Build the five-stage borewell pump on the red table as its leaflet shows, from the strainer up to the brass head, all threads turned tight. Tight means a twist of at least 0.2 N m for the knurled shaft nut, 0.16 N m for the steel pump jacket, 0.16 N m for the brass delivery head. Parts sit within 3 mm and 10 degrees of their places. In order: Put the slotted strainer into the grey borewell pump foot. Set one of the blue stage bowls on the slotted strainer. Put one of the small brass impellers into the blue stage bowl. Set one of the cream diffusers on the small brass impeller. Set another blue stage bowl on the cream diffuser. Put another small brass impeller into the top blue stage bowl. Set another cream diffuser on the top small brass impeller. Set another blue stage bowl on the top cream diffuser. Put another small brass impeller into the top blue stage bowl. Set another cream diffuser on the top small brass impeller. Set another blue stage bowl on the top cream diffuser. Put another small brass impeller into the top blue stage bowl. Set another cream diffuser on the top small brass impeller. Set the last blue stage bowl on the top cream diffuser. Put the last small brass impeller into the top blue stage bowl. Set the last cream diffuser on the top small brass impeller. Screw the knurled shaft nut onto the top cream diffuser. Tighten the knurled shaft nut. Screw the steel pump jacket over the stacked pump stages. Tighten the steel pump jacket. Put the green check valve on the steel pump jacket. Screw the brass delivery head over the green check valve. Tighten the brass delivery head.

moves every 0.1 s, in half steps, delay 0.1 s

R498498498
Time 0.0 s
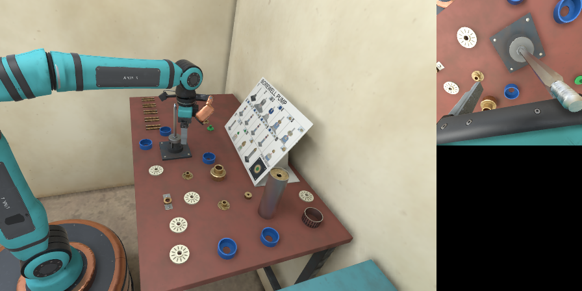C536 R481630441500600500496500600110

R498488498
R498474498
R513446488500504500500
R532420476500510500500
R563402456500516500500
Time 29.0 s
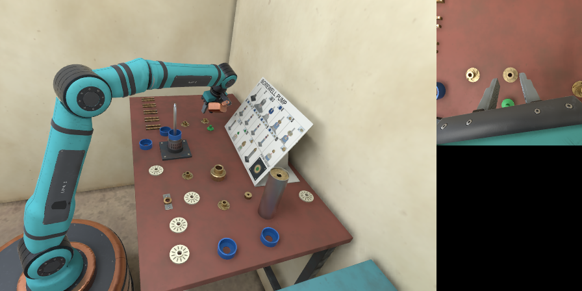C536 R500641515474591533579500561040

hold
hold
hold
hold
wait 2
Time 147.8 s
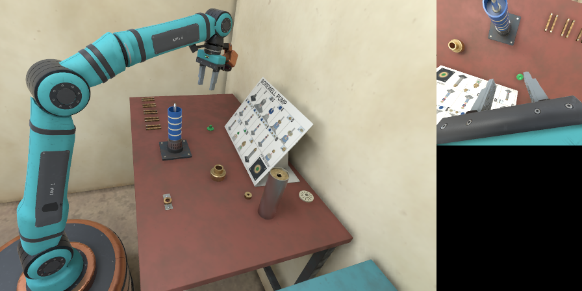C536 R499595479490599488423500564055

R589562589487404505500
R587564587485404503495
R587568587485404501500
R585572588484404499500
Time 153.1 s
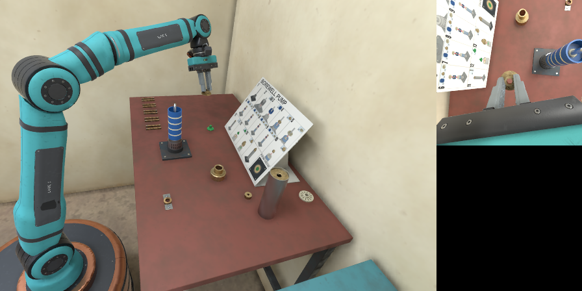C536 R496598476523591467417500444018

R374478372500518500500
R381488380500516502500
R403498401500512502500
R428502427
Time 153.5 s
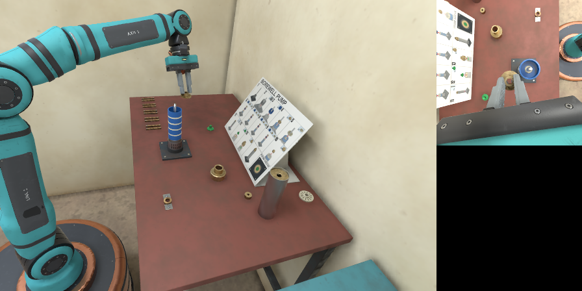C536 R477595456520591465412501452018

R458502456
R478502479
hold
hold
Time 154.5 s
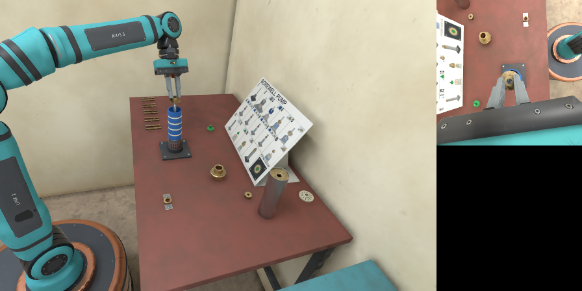C536 R470597449518591464411500454018

R497526497
R497526497
R498526500
R498526500
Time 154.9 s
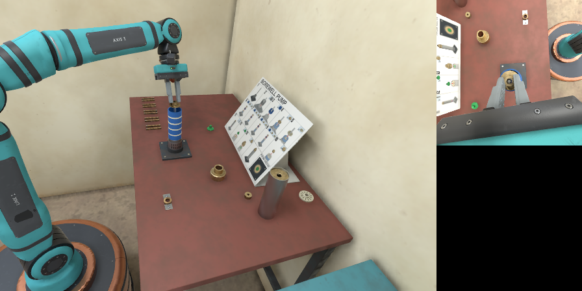C536 R470601449518591463411500455018

R498526498
R498522498
R498514498
hold
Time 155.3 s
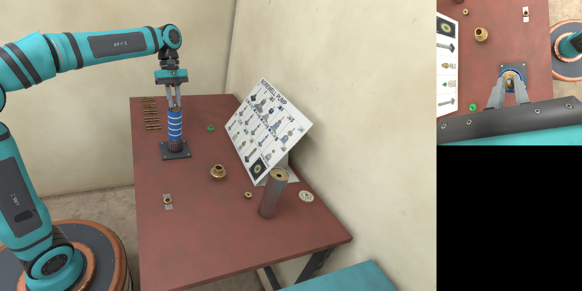C536 R470606449518591464411500455018

R497502497
hold
hold
hold
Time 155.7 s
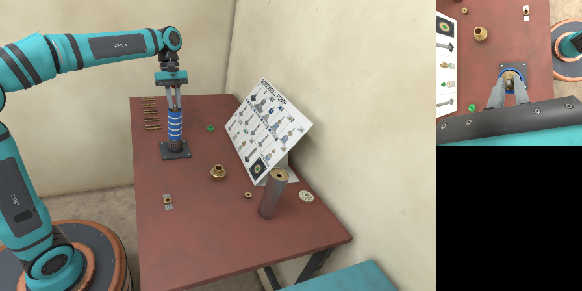C536 R470607449518591464411500455018

R497498497500500500515
hold
hold
hold
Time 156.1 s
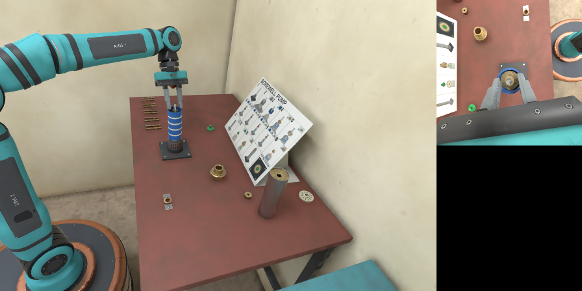C536 R470607449518591464411500455033

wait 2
R498480498500502500500
R501462494500508500500
R513432478502524500500
R531410460504542501500
R558406431508562502500
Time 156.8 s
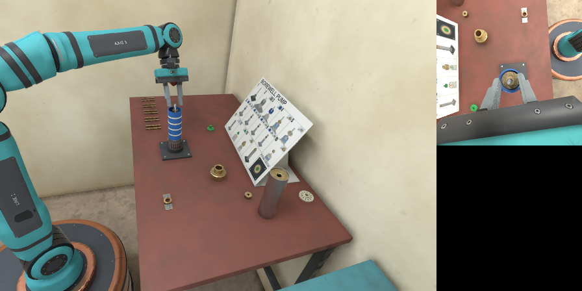C536 R470603449517591463409500458033

R584416408512578501500
R603438396516592500500
R612458391519598498500
R614478400519602496500
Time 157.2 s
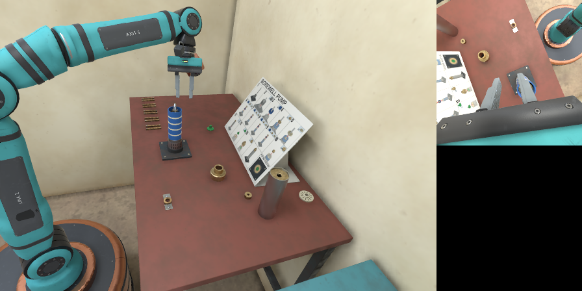C536 R480591439505593464401500488033

R612490408518602494503
R611500416516602491500
R609506424515602489504
R609512432513602488500
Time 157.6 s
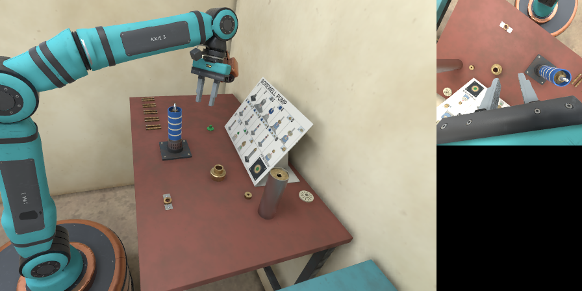C536 R500587423488597478412500547036

R608516438511604488506
R609520442506604489500
R608522446504602491507
R609526452501602496500
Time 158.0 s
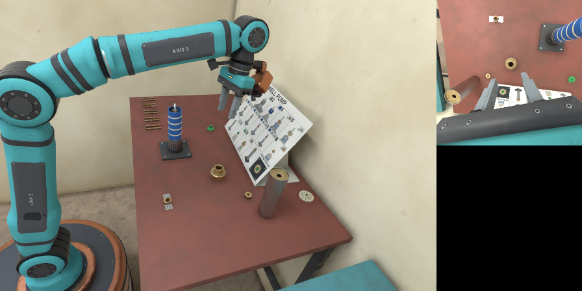C536 R517589413486599492450500587046

R610528455500602498507
R611532459500602502500
R613534461501602506507
R614536466502602511500
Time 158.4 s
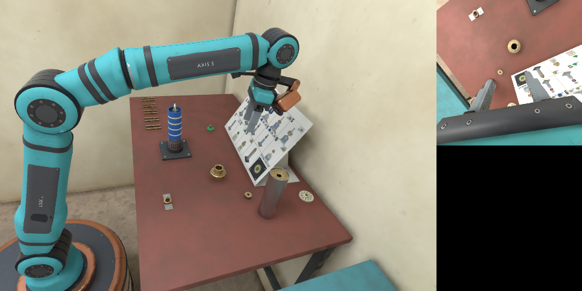C536 R535594407485599501504499600060

R617540468505602513505
R619544471507602514500
R622548474512600513500
R624552476513600513500
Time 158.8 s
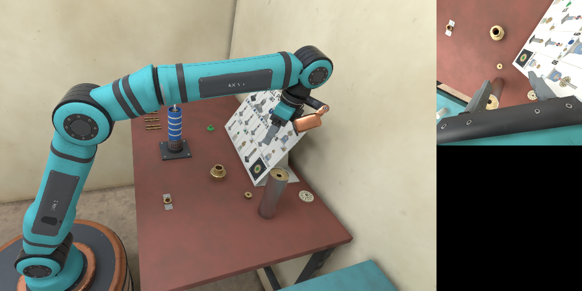C536 R553600402482598512556500583072

R627560479518598512500
R633570482518598510500
R634582486519598506503
R633598492518596504500
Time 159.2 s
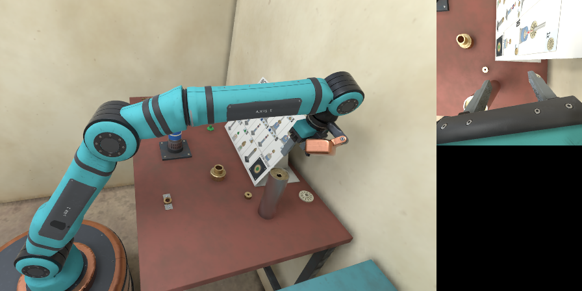C536 R573609399486595528590500543072

R622614494514590501500
R595630498510574500500
R562638499507554497500
R531620501503532497500
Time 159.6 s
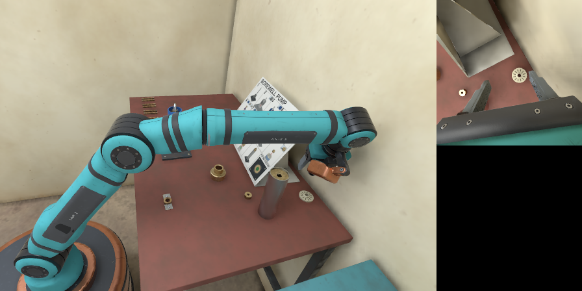C536 R593626398501592539600501495075

R510590500
R500552500500506498500
hold
hold
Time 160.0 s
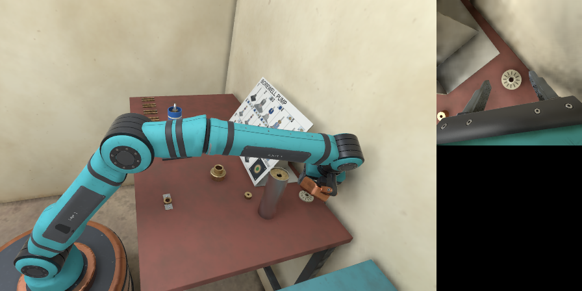C536 R597643398508591540598500482075

R498500500
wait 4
R498498502
hold
hold
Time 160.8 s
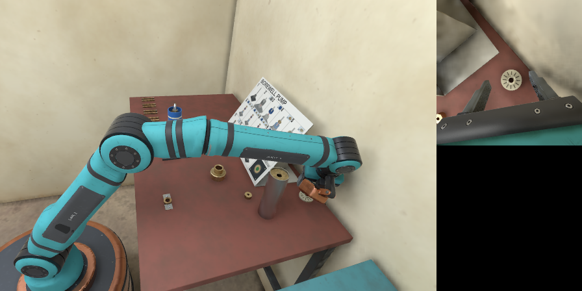C536 R597644398508591540598500481075

R498510502
R498526502
R498546502
R498556502
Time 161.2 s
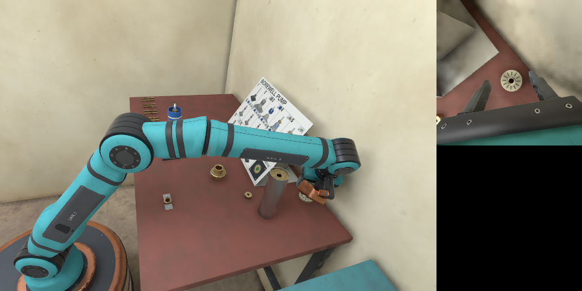C536 R597647399508591540598500481075

R498552502
R498540502
hold
R498508500
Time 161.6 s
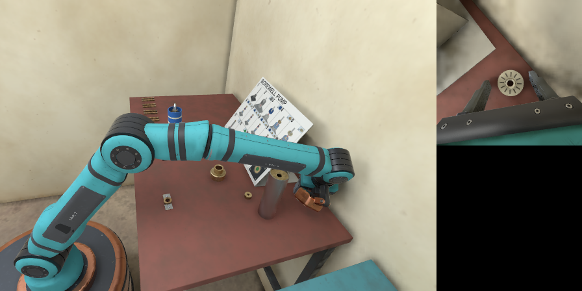C536 R597655399508591540598500481075

hold
hold
R498498500500500500471
hold
hold
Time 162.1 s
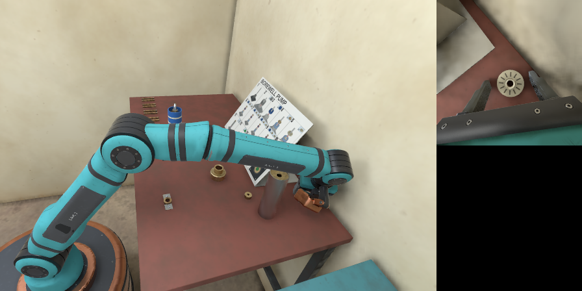C536 R597655399508591540598500481065

hold
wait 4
R498480500
R498460500
R494422499500498500500
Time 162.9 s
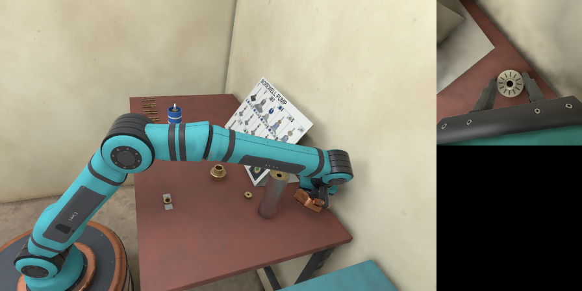C536 R597656399508591540598500481050

R488386497500494500500
R473358494500486500500
R451342489500482500500
R423344487500476500500
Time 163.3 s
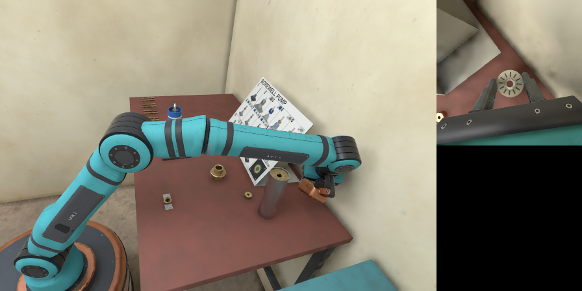C536 R596641399507591540599500484050

R398352488500472500500
R374368495500470500500
R358386504500468500500
R345404515500466500500
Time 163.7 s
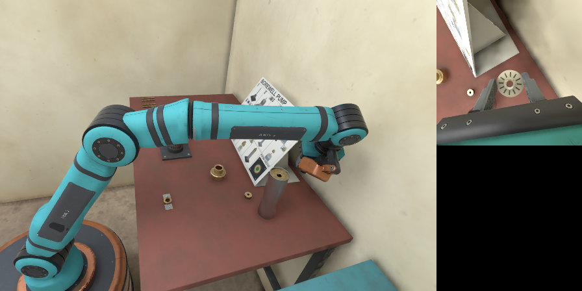C536 R582618397501591541600500497050

R336420528500464500500
R333436541500462502500
R333448553500460502500
R334458566500460502500
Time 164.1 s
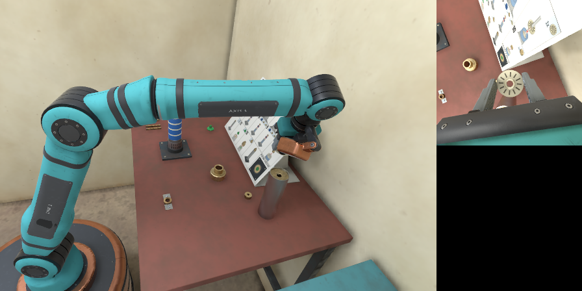C536 R558604400494591540599499516050

R334466574500460502500
R336474585500460500500
R341480590500460500500
R344486597500462500500
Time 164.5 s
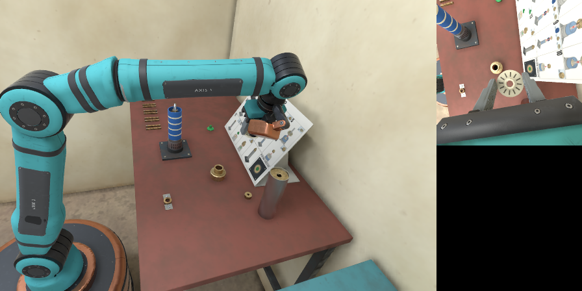C536 R533599410486591538593500536050

R347490601500462502500
R348492606500464502500
R349494608502466502500
R351496609502468500500
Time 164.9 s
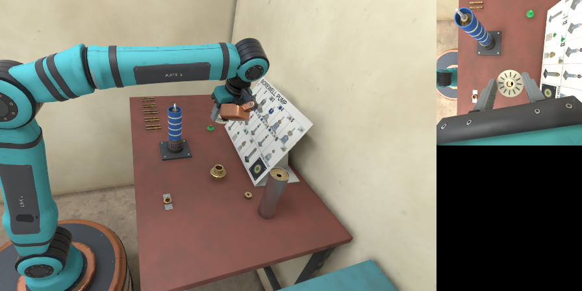C536 R509597425478592534584500554050

R352498605502470500500
R353500599502474500500
R360500588500478500500
R383500568500484500500
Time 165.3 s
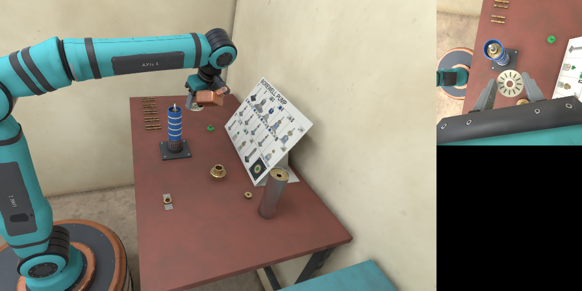C536 R486597441473592530574500568050

R412498548502488500500
R447498527
hold
hold
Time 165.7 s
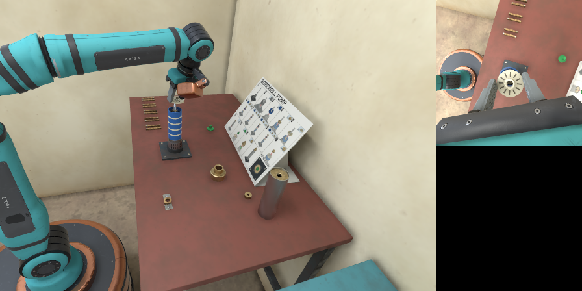C536 R470597450471592528568500573050

R496498501
hold
hold
R496508499
R496520499
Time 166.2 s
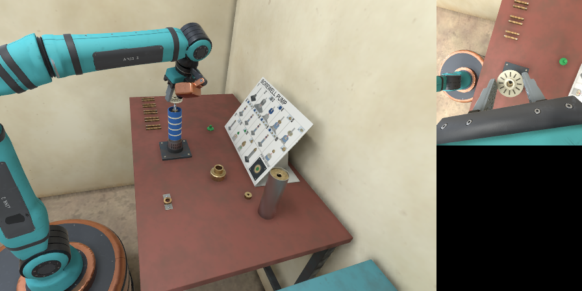C536 R469597451470591528568500573050

R496528499
R496530499
R498528498
R498528498
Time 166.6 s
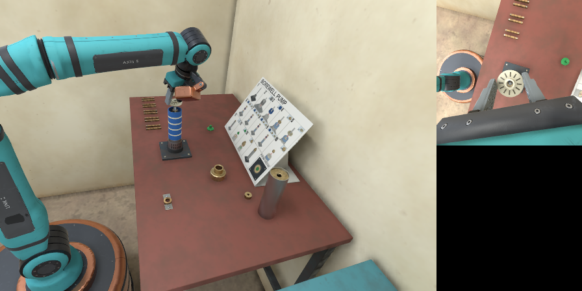C536 R469601451470591528568500573050

R498526498
R497524497
R496516499
R498508500
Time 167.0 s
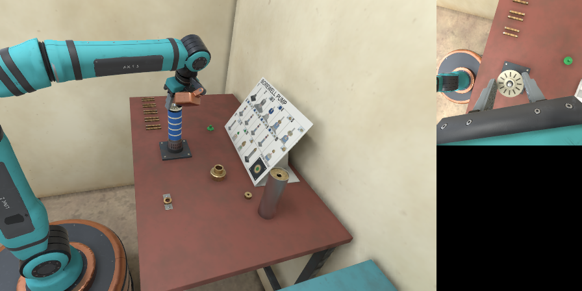C536 R469606451470591528568500573050

hold
hold
hold
R496498499500500500517
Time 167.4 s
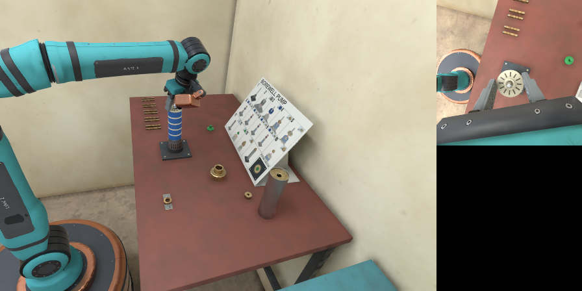C536 R469607451470591528568500573050

hold
hold
R498498498
hold
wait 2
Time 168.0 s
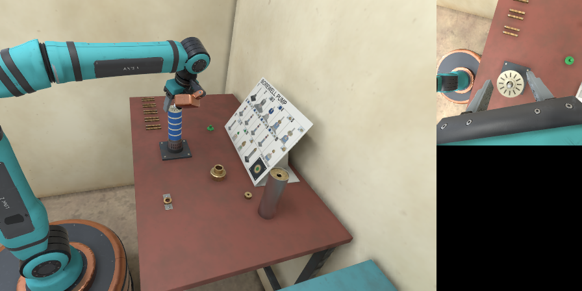C536 R469607451470591528568500573067

hold
hold
R499498496
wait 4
R498482498500498500500
R504468493498492500500
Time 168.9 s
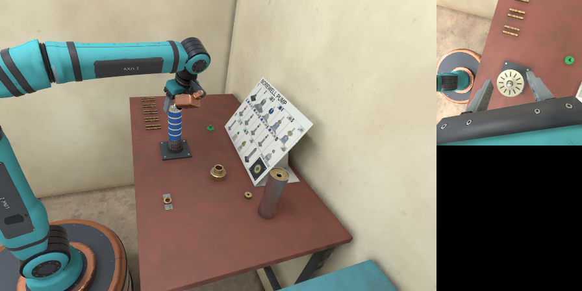C536 R469607451470591528568500573067

R528456473497476497500
R558458449495456495500
R588478425494434490500
R605500413494416489500
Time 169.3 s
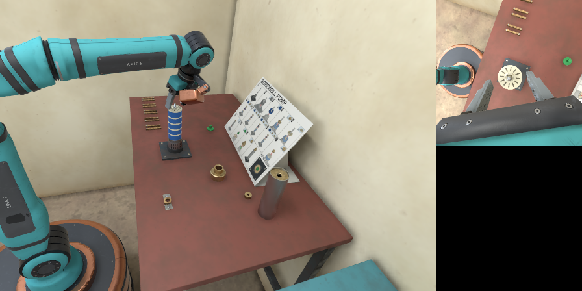C536 R471603449469592525563500578067

R608522407495404487500
R604532410495400485497
R597538415498398483500
R591542420500398482496
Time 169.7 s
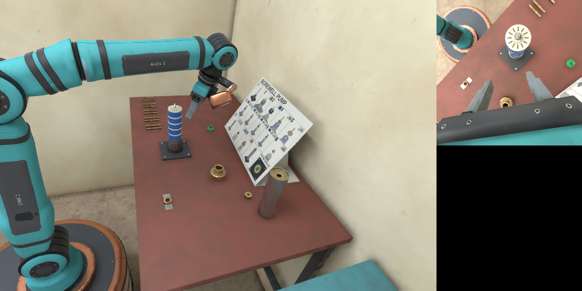C536 R489604435468595506518499598064

R587544423502398482500
R584546424504398482495
R582546426505398485500
R581548428507398485496
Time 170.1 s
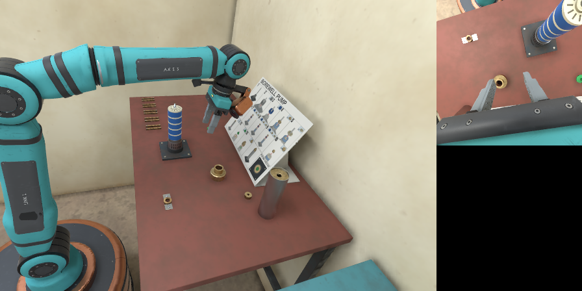C536 R503610424477597493465499593055

R581552430509400486500
R581554430511400486497
R581558428513400488500
R584562426514400491500
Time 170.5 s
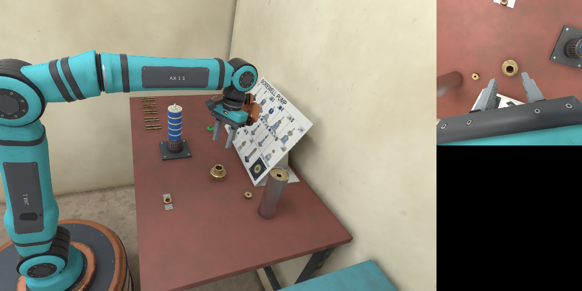C536 R515617414488599488426499567048

R586568425514400493500
R589576421516402493500
R589584423515408495500
R581592428513418499500
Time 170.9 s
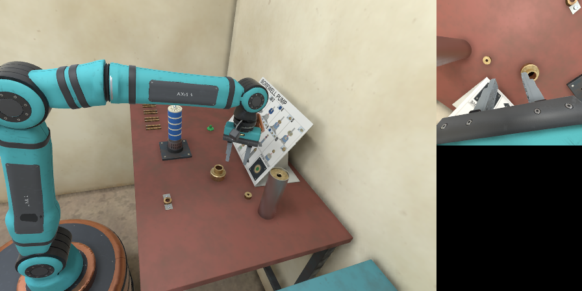C536 R530629402498600493401499513048

R561582446508438500500
R538566465506458499500
R518538483
R506518491502490498500
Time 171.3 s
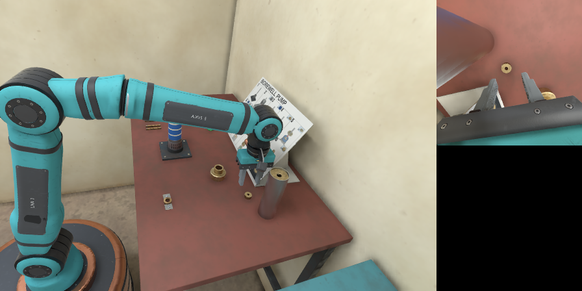C536 R541642393499600499403499475048

R501506496
R498500498500498500500
R498498500
hold
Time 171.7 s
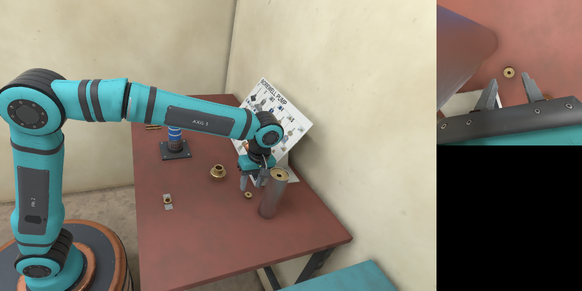C536 R542645392500600500404500470048

R498500500
R498512500
R498526500
R500546500
R500556500
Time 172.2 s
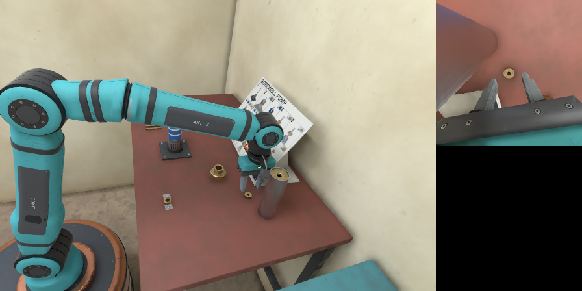C536 R542647392500600500405500470048

R500552500
R498538500
R498520500
hold
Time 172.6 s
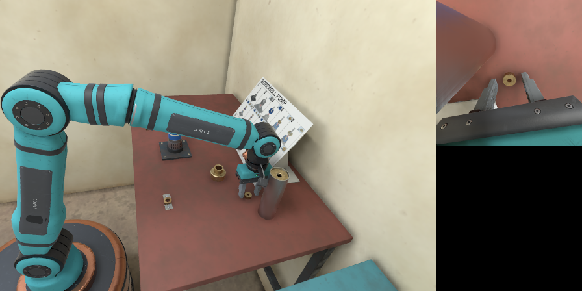C536 R542655392500600500404500470048

hold
hold
R498498500500500500470
hold
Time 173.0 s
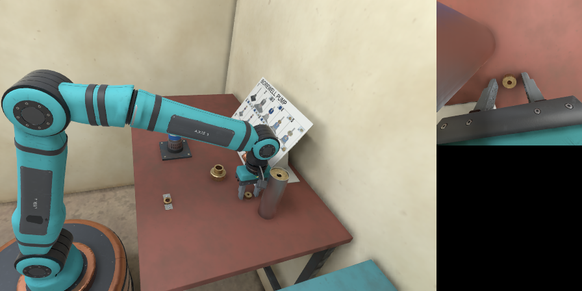C536 R542656392500600500404500470048

hold
hold
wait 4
R496482499
R493462503500498500500
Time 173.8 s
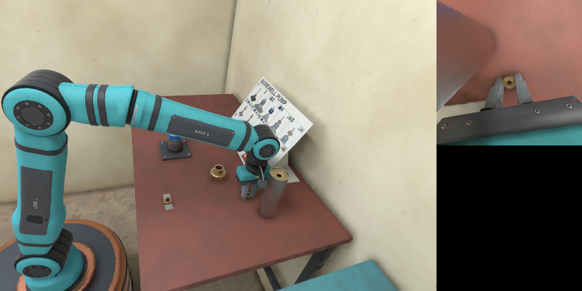C536 R542656392500600500404500470023

R476428517500494500500
R458402534500488500500
R433382555500480498500
R413378569500474500500
